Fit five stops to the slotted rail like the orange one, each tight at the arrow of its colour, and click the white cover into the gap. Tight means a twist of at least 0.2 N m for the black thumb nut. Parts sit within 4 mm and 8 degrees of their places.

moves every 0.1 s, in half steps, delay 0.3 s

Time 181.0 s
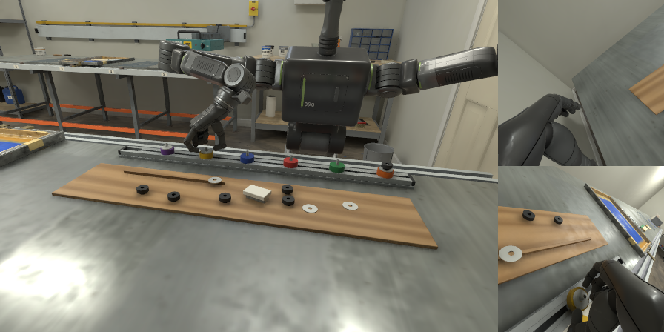C525 R470579438500600500405500468025t516518606i517575608m506543570r490541561l478540555e437520500 L640501396500600500520500598096t515512623i521394624m504394625r487393622l472396602e682510459

Rr500500502l500500502
hold
Rr500500502
Rt500501500r500499502
R500480502
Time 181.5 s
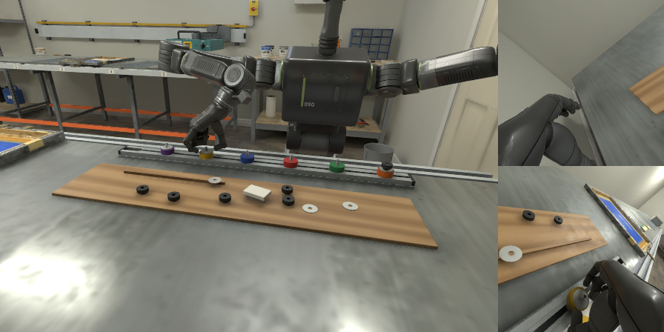C525 R470579438500600500405500468026t516518606i517575608m506544574r490541564l479539559e437520500 L640501396500600500520500598096t515512623i521394624m504394625r487393622l472396602e682510459

R500456500
R506444477500492500500e510472493
R514450451500480500500e518468477
R522466424500472500500
R525486412500466500500
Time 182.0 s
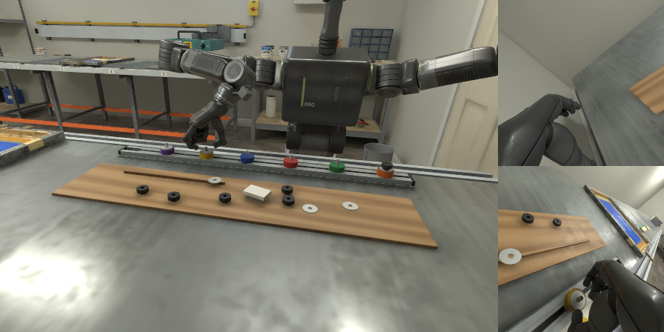C525 R470573438500600500405500467025t516519606i517575608m506544574r491540566l479539559e438517500 L640501396500600500520500598096t515512623i521394624m504394625r487393622l472396602e682510459

R527498408500464500500
R527500406498464500500
R524506418498468500500
R521518434498474500500
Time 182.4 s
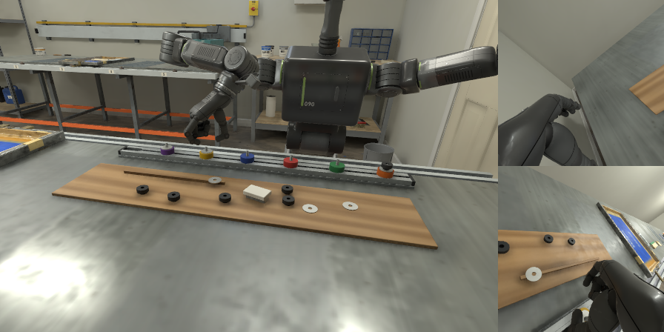C525 R475568422500600501414501449025t516519606i517575608m506544574r491540566l479539559e443514491 L640502396500600500520500598096t515512623i521394624m504394625r487393622l472396602e682510459

R513526457498484500500
R505530482498492500500
R500522496
hold
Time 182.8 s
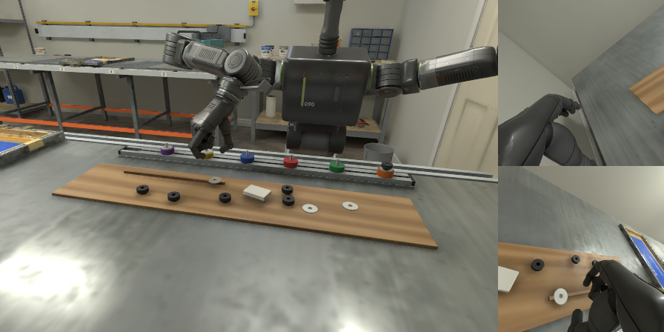C525 R480571406500600501426500432025t516519606i517575608m506544574r491540566l479539559e448515483 L640501396500600500520500598096t515512623i521394624m504394625r487393622l472396602e682510459

hold
hold
R500514502
R498530502
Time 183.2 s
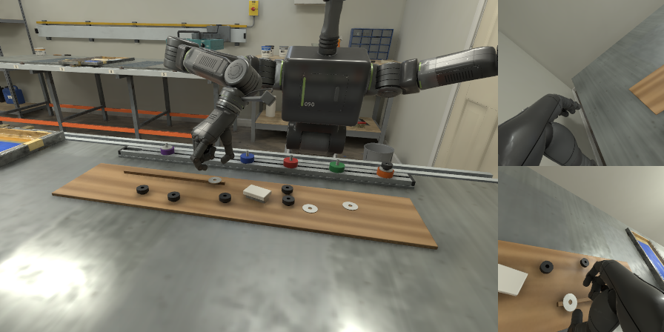C525 R480574404500600500428500431025t516519606i517575608m506544574r491540566l479539559e448517483 L640501396500600500520500598096t515512623i521394624m504394625r487393622l472396602e682510459

R498536502
R498532502
R500526502
R500522502
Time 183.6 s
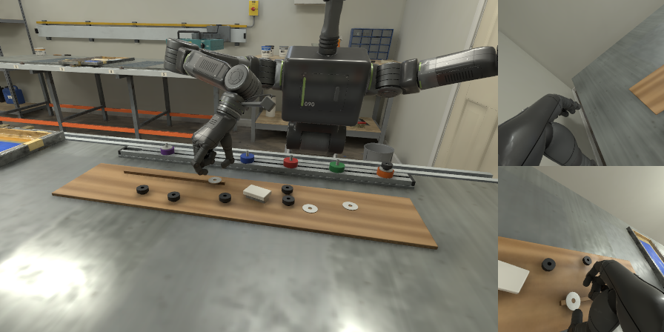C525 R480579404500600500428500431025t516519606i517575608m506544574r491540566l479539559e447519482 L640501396500600500520500598096t515512623i521394624m504394625r487393622l472396602e682510459

R500512502
hold
hold
hold
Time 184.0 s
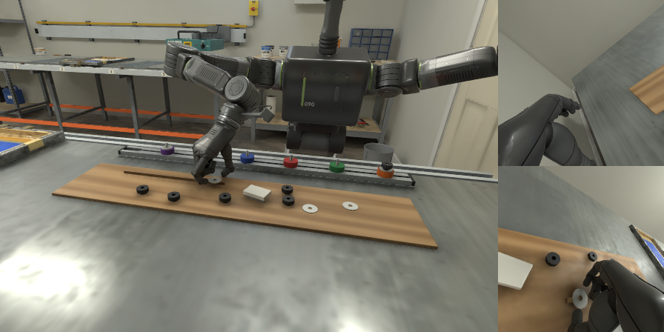C525 R480584404500600500428500431025t516519606i517575608m506544574r491540566l479539559e447521482 L640501396500600500520500598096t515512623i521394624m504394625r487393622l472396602e682510459

Rt500504500i500495500
hold
Rt501504500i501495500
Ri501495500
Ri501495500
Rt500502500i500495500
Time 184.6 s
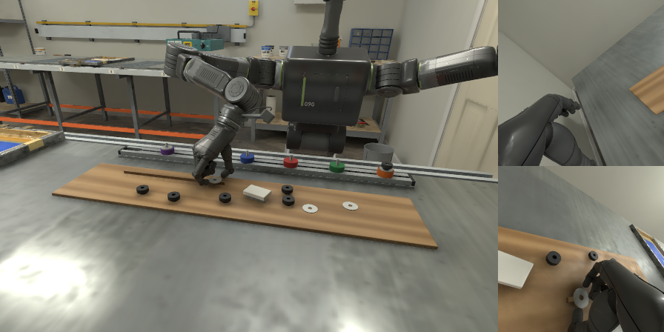C525 R480584404500600500428500431020t516522606i517571608m506544574r491540566l479539559e447521482 L640501396500600500520500598096t515512623i521394624m504394625r487393622l472396602e682510459

Rt500503500i500495500
Rt500504500i500495500
Rt500502499i500498498
Rt500503498i501496497m500500497r500500498l500501498
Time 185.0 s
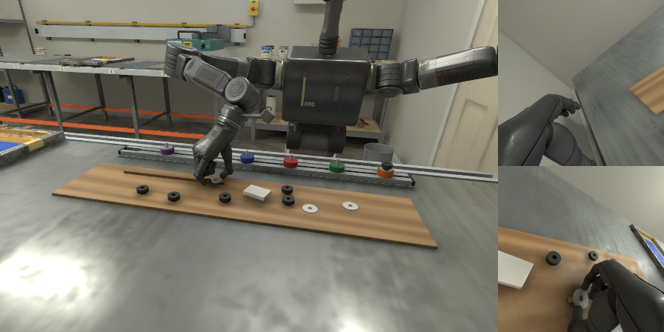C525 R480584404500600500428500431015t517524606i517566608m506544574r491540566l479539559e447521482 L640501396500600500520500598096t515512623i521394624m504394625r487393622l472396602e682510459

Rr500500497
Rm500500497l501500497
Rm500500497r500500497l500500498
hold
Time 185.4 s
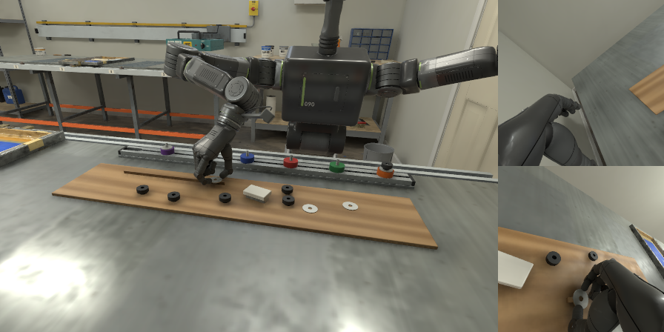C525 R480584404500600500428500431014t517525607i517566608m506544573r491540565l479539558e447521482 L640501396500600500520500598096t515512623i521394624m504394625r487393622l472396602e682510459

Ri501495498m500500497r499501498l500501498
hold
Rt500503498m500500498r500501498l500501498
hold
Rt500504498i501493497m500501498r500501498l500501498
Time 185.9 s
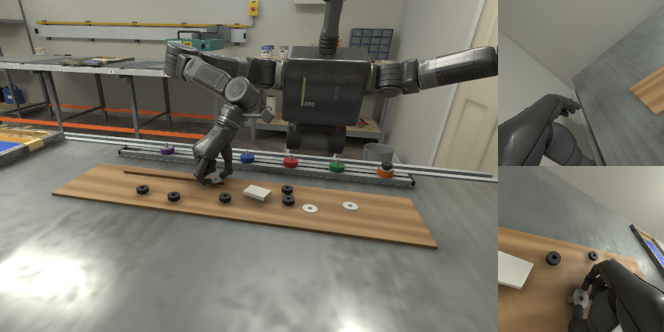C525 R480584404500600500428500431014t517525606i518566608m506544568r490541561l479540555e447521482 L640501396500600500520500598096t515512623i521394624m504394625r487393622l472396602e682510459

hold
hold
Rt499504498m500500499r500501498
hold
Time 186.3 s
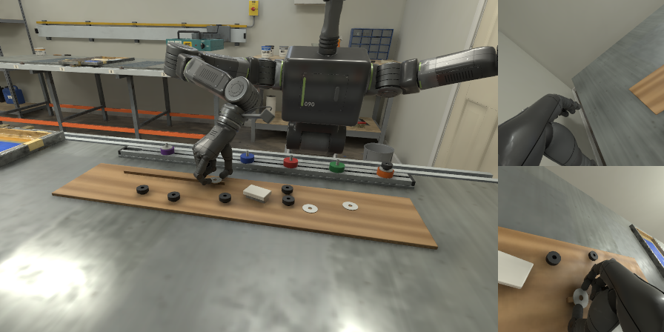C525 R480584404500600500428500431014t518526607i518566608m506545566r490542559l478541553e447521482 L640501396500600500520500598096t515512623i521394624m504394625r487393622l472396602e682510459

hold
R498480502e502484502
R498464502
R500452502
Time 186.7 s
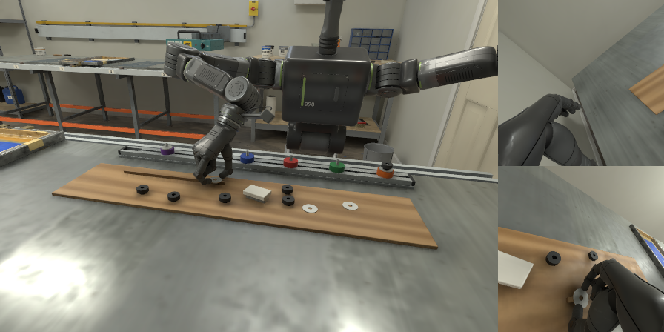C525 R480584404500600500428500431014t518526607i517566608m506545565r490543557l478541552e447521482 L640501396500600500520500598096t515512623i521394624m504394625r487393622l472396602e682510459

R500450504
R503446510
R510448521
R526462548
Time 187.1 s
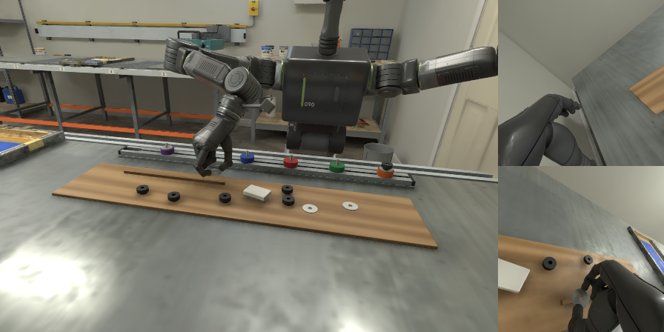C525 R480576405500600500428500431014t518526607i517566608m506545565r490543557l478541552e447517483 L640501396499600500520500598096t515512623i521394624m504394625r487393622l472396602e682510459

R542478577
R549490594
R552496596
R549504591e497490510
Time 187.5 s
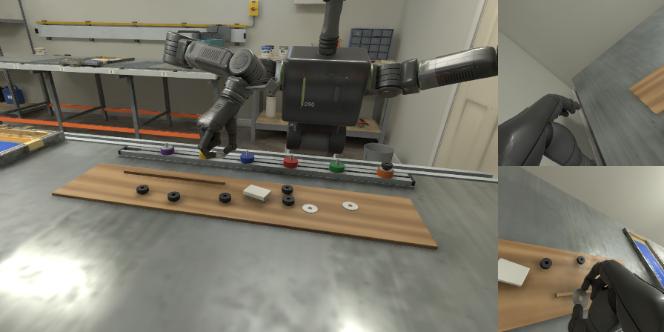C525 R485568413500600500428500431014t518526607i517566608m506545565r490543557l478541552e446513487 L640501396500600500520500598096t515512623i521394624m504394625r487393622l472396602e682510459

R544508581e502486504
R528516554e502496498
R516524531
R505520514
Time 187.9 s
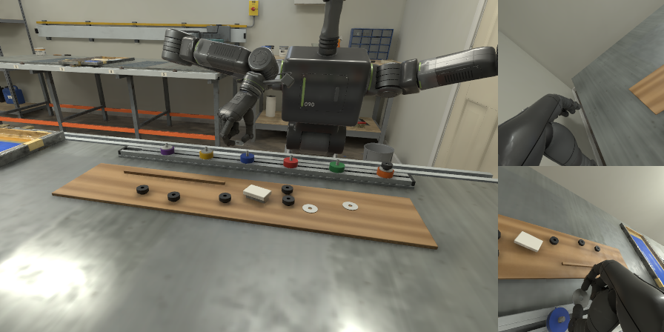C525 R495569431500600499428499431014t518526607i517566608m506545565r490543557l478541552e445511489 L640501396499600500520500598096t515512623i521394624m504394625r487393622l472396602e682510459

hold
hold
hold
R500498502
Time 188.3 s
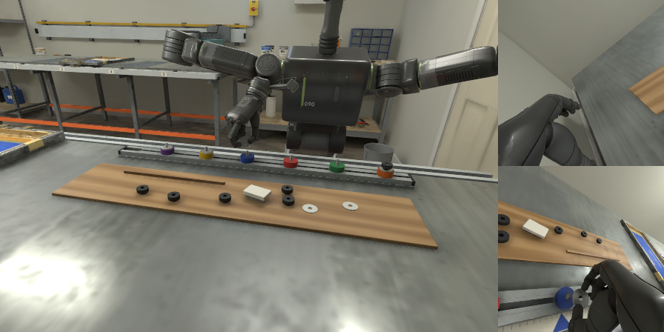C525 R497572435500600500428500431014t518526607i517566608m506545565r490543557l478541552e445512488 L640502396500600500520500598096t515512623i521394624m504394625r487393622l472396602e682510459

R502500498
R504504496
R506504494
R508504493
R508504493
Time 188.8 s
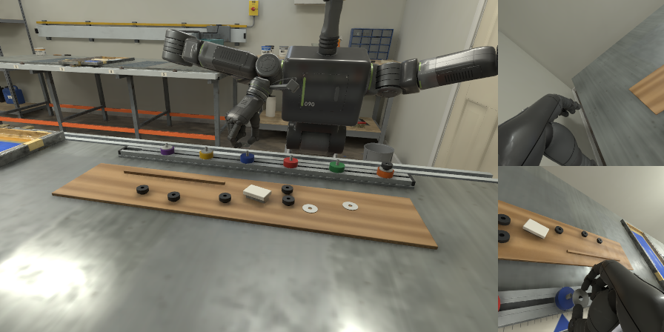C525 R497573435500600500428500431014t518526607i517566608m506545565r490543557l478541552e446512488 L640501396500600500520500598096t515512623i521394624m504394625r487393622l472396602e682510459

R504506496
R502508498
R500508500
R502510500
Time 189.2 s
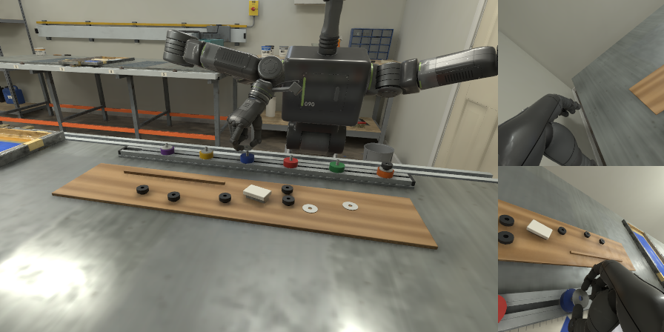C525 R499574433500600500428500431014t518526607i517566608m506545565r490543557l478541552e447513485 L640501396500600500520500598096t515512623i521394624m504394625r487393622l472396602e682510459

R500510500t498505497i501494498m500500499l500500499
R498498502
R498490502
hold
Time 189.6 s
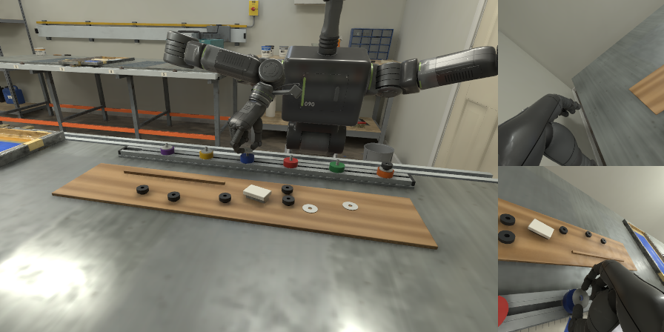C525 R499576433500600500428500431014t517526607i517566607m506545565r490543557l478541552e447514484 L640501396499600500520500598096t515512623i521394624m504394625r487393622l472396602e682510459

hold
hold
hold
R496490506
R491482511
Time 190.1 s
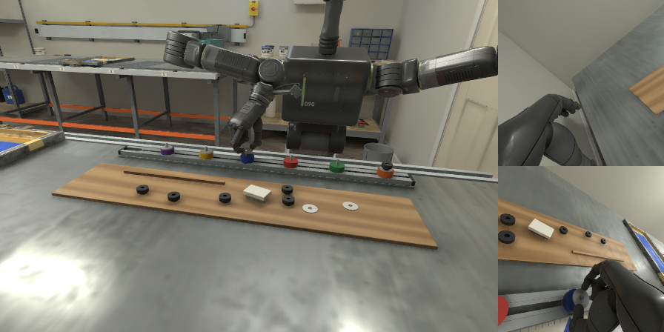C525 R499575433500600500428500431014t516526607i517566608m506544564r490543557l478541552e447513485 L640501396500600500520500598096t515512623i521394624m504394625r487393622l472396602e682510459

R487482513
R487488513
R493492511
R496496504
hold
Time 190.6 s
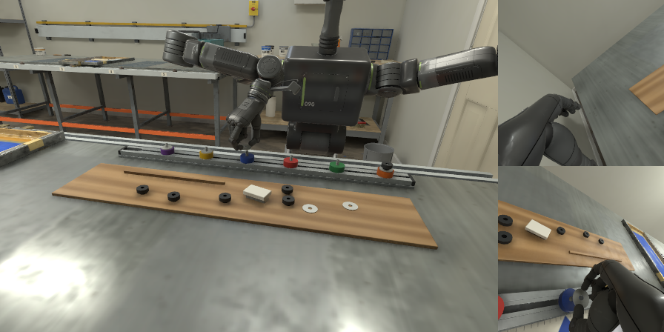C525 R497573434500600500428500431014t516526607i517566608m506544564r490543557l478541552e446513488 L640501396499600500520500598096t515512623i521394624m504394625r487393622l472396602e682510459

hold
hold
R500500502
R504500498
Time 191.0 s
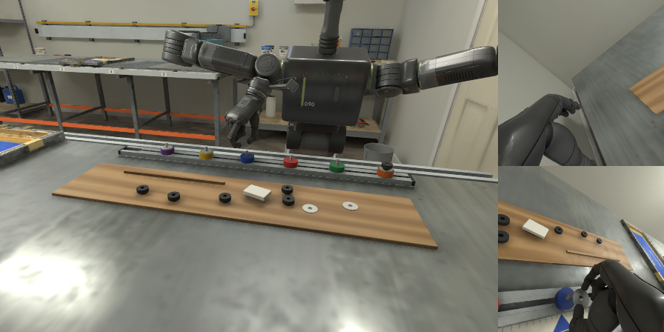C525 R497572435500600500428500431014t516526607i517566608m506544564r490543557l478541552e445513488 L640501396500600500520500598096t515512623i521394624m504394625r487393622l472396602e682510459

R506502496
R508504493
R508504495
R508504495
R504506498
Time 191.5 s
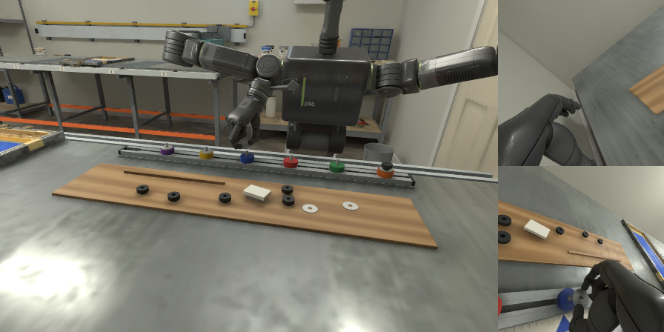C525 R498573434500600500428500431014t516526607i517566608m506544564r490543557l478541552e446513487 L640501396500600500520500598096t515512623i521394624m504394625r487393622l472396602e682510459

R502508498
R502510500
R502510500
R500510502
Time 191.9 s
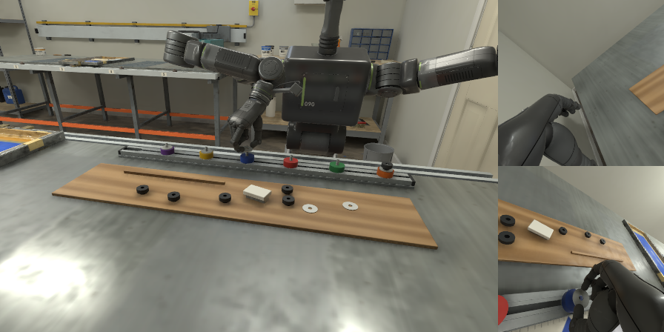C525 R499575433500600500428500431014t516526607i517566608m506544564r490543557l478541552e447513485 L640501396500600500520500598096t515512623i521394624m504394625r487393622l472396602e682510459

R500510502
R500510502
R500506502
hold
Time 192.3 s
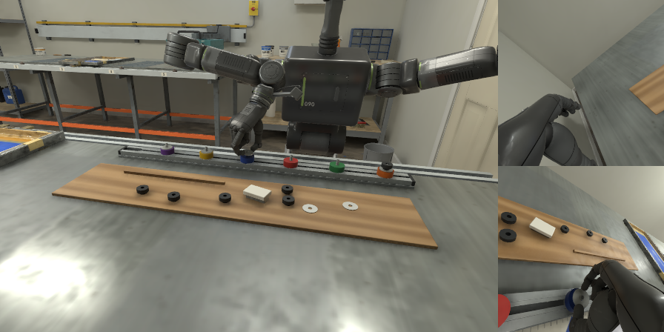C525 R499577433500600500428500431014t516526607i517566608m506544564r490543557l478541552e448515484 L640501396500600500520500598096t515512623i521394624m504394625r487393622l472396602e682510459

hold
Rt500504498
Rt500502499i500497499
Rt500499500i500500501
Ri500501500
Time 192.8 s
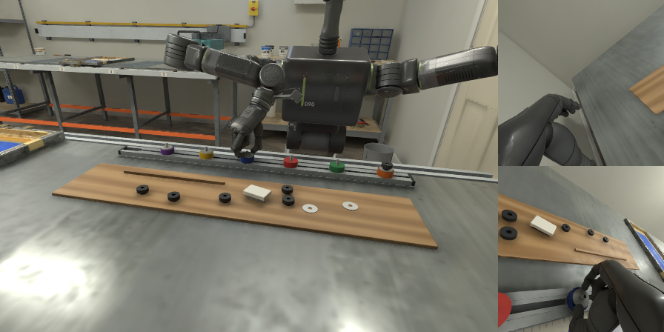C525 R500578433500600500428500431014t516526607i517566608m506544564r490543557l478541552e448515484 L640501396500600500520500598096t515512623i521394624m504394625r487393622l472396602e682510459

Rt500498500i500502500
Rt500497500i500503499
Rt499496500i499504500
Rt499493500i499508500m500499504r500498503l500499503
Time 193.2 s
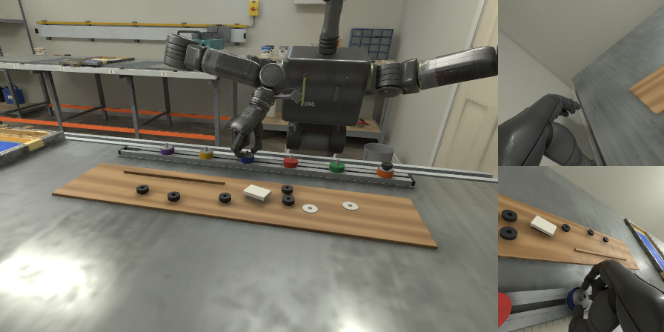C525 R500578433500600500428500431015t516525607i517567608m506544564r490543557l478541552e448515484 L640501396500600500520500598096t515512623i521394624m504394625r487393622l472396602e682510459

Rt500495500m500499507r500497504
Rm500499507r500498507
Ri500501499m500500506l501498503
Rl501498503
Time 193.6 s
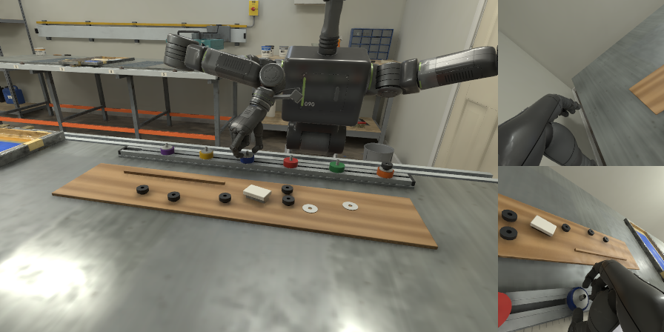C525 R500578433500600500428500431025t516519607i516574608m506543568r490541559l478540554e448515484 L640501396499600500520500598096t515512623i521394624m504394625r487393622l472396602e682510459

Rr500500502l501499503
Rm500500501r500500502
Rl500500502
hold
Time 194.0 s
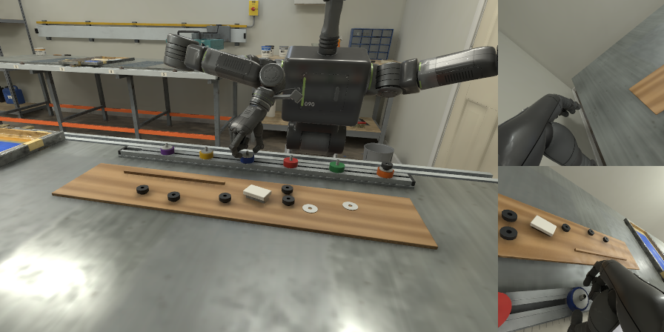C525 R500578433500600500428500431026t516518607i516575607m506543574r490540565l479539558e448515484 L640501396500600500520500598096t515512623i521394624m504394625r487393622l472396602e682510459

R498494500t500501500i500499500l500500501
R500470500498498498500
R504448494498496498500
R520446468500486500500
R537460439500478500500
R552476416500470500500e543484455
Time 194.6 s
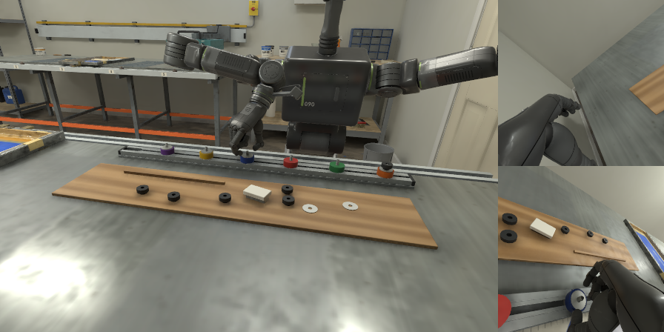C525 R500573432501600499429500430025t516519607i516575607m506543574r490540566l479539559e447513485 L640501396500600500520500598096t515512623i521394624m504394625r487393622l472396602e682510459

R557490409500466500500
R559496407498464500500
R557498409498464500500
R557498407498464500500
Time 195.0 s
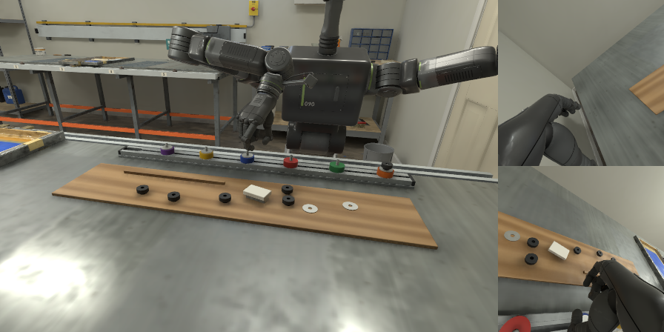C525 R509568416500600501443501418025t516519607i516575607m506543574r490540566l479539559e455510477 L640501396500600500520500598096t515512623i521394624m504394625r487393622l472396602e682509459

R557498407498464500500
R559500407498464498500
R557500409498466498500
R550508418498470498500
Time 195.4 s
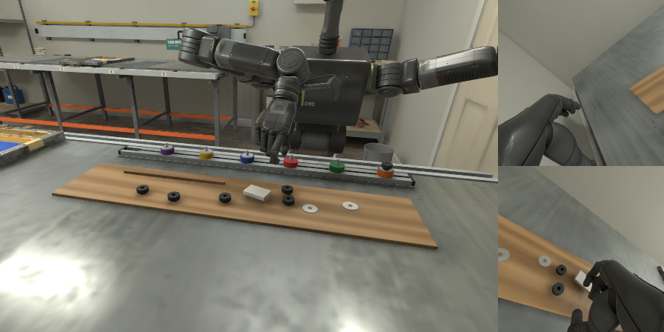C525 R522568397500600501466501406025t516519607i516575607m506543574r490540566l479539559e465512467 L640501396500600500520500598096t515512623i521394624m504394625r487393622l472396602e682509459

R539518437498476500500
R521528462496484500500
R509530483
R500520498
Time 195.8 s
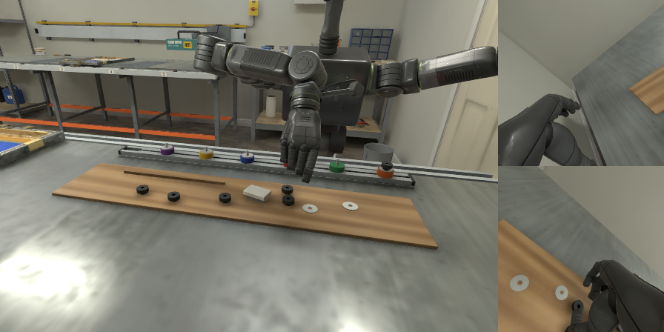C525 R532570381500600501486501401025t516519607i516575607m506543574r490540566l479539559e476516459 L640502396500600500520500598096t515512623i521394624m504394625r487393622l472396602e682509459

hold
R498500502
hold
hold
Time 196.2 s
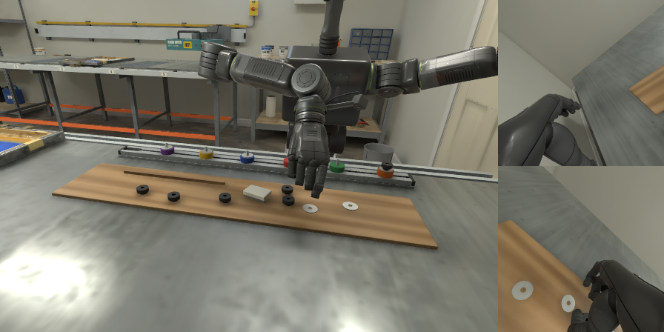C525 R533574378500600500490500401025t516519607i516575607m506543574r490540566l479539559e477519457 L640501396500600500520500598096t515512623i521394624m504394625r487393622l472396602e682509459

R498508502
R498524502
R498536502
R498538502
